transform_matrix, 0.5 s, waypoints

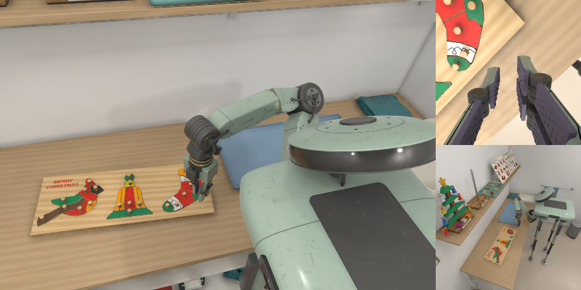R 394 218 160, 1 0 -100, -78 -63 -1, 19. Base. Camera -183 368 976, 66 -22 -72, -26 -96 6
matrix: 0.627 -0.779 0.008 0.394 -0.779 -0.627 0.002 0.218 0.004 -0.008 -1.000 0.160; gripper: 0.019
base: 0.000 0.000 0.000

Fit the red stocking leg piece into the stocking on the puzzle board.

matrix: 0.627 -0.779 -0.001 0.386 -0.779 -0.627 0.001 0.218 -0.001 0.001 -1.000 0.160
